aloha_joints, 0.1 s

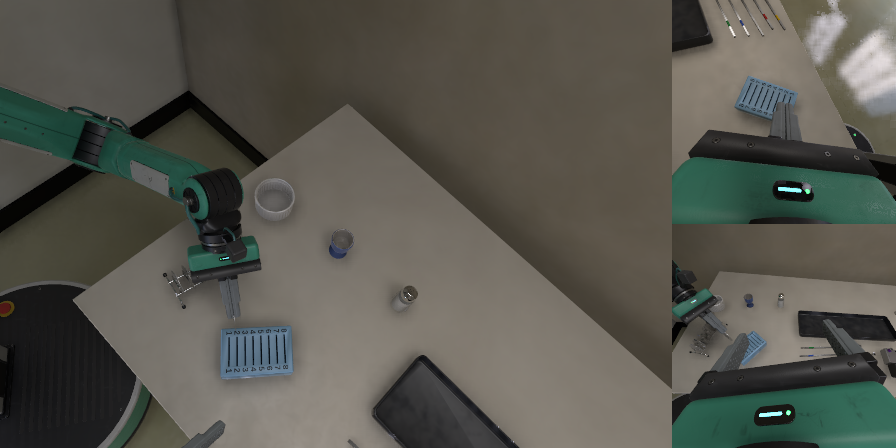R joints 21 38 15 130 -113 85 -19, 549 -327 353, 75 49 -45, 62 -74 23, 110. L joints 37 10 -40 102 -120 84 -30, 550 -84 155, 5 -71 -70, -100 -7 -1, 0. Torso joints 662. Camera 541 -312 960, 24 40 -88, 96 -20 18
[0.652, 0.169, -0.690, 1.786, -2.098, 1.459, -0.518, 0.00, 0.370, 0.670, 0.259, 2.260, -1.966, 1.485, -0.323, 1.00, 0.662]

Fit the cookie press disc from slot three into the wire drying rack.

[0.564, 0.247, -0.634, 1.942, -2.183, 1.463, -0.379, 0.00, 0.370, 0.670, 0.260, 2.259, -1.966, 1.484, -0.324, 1.00, 0.662]
